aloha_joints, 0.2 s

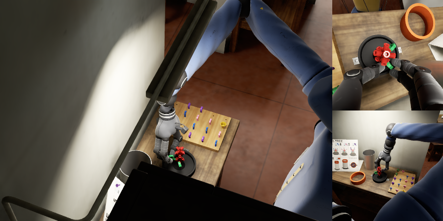R joints 105 27 -101 115 -66 23 100, 603 47 54, -22 24 -95, 17 96 21, 14, tips 0 -18 176, 15 20 178, -15 16 177. Torso joints 598. Camera 110 1013 1655, 30 -56 -78, -87 -49 2
[1.834, 0.467, -1.755, 2.008, -1.159, 0.401, 1.754, 0.09, 0.000, -0.018, 0.176, 0.015, 0.020, 0.178, -0.015, 0.016, 0.177, 0.598]

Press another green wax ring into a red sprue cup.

[1.849, 0.462, -1.761, 1.998, -1.154, 0.416, 1.752, 0.09, 0.000, -0.019, 0.176, 0.015, 0.017, 0.178, -0.015, 0.016, 0.178, 0.596]
